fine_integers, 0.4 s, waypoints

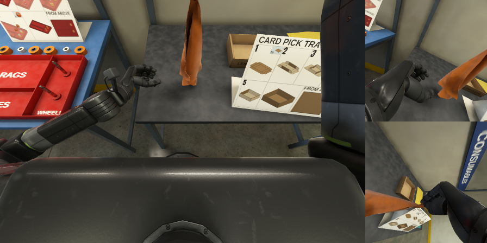R 486 -24 387, -7 -64 -76, 96 -26 14, 0, tips 15 53 121, 23 54 127, 4 52 127, -13 47 122, -27 49 109. L 414 107 174, 38 -81 -45, -91 -42 -1, 38, tips 15 -21 124, 21 -73 125, 4 -73 125, -13 -74 122, -28 -76 110. Base. Head 0 66. Camera 59 3 573, 39 0 -92, 0 -100 0
48617,-2408,38661,20603,14963,-6236,0,1485,5277,12063,2310,5365,12664,371,5180,12743,-1273,4675,12178,-2725,4923,10945,41402,10746,17415,19204,-12333,11926,3768,1488,-2074,12437,2134,-7337,12515,402,-7347,12499,-1265,-7386,12165,-2781,-7605,10958,0,0,0,8,11519

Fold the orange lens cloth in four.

48602,-2395,38671,20587,14965,-6256,7,2094,8210,10071,1805,2521,11192,501,3624,11792,-1273,4669,12178,-2729,4992,10943,39753,8601,17236,20924,-9523,13882,3797,1501,-2046,12439,2130,-7344,12513,406,-7354,12495,-1261,-7354,12161,-2775,-7624,10957,0,6,2,11,11515
